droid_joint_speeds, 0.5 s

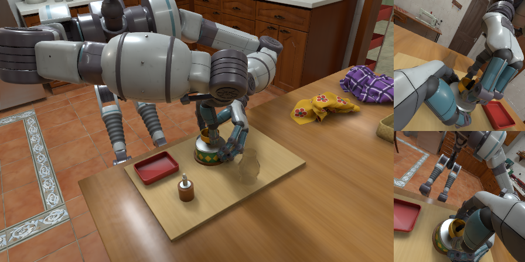R joints 138 8 -103 76 -39 92 72, 661 142 917, -1 2 -100, -99 16 1, 46, tips 21 24 153, 34 91 155, 9 91 155. L joints 55 67 -32 131 46 -30 94, 658 149 866, 17 -87 -47, -98 -19 -1, 84, tips 22 -7 153, 30 -111 155, 7 -111 154. Torso joints 292. Base. Camera 1278 -120 1388, -77 28 -57, 38 92 -7

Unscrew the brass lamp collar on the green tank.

[0.03, -0.26, 0.01, 0.08, -0.74, 0.66, -1.67, 0.73, 0.000, 0.000, 0.000, 0.000, 0.000, 0.000, 0.000, 0.000, 0.000, -0.02, -0.01, -0.01, -0.01, -0.02, 0.01, -0.01, 0.42, 0.000, 0.000, 0.000, 0.000, 0.000, 0.000, 0.000, 0.000, 0.000, 0.012, 0.000, 0.000, 0.000]
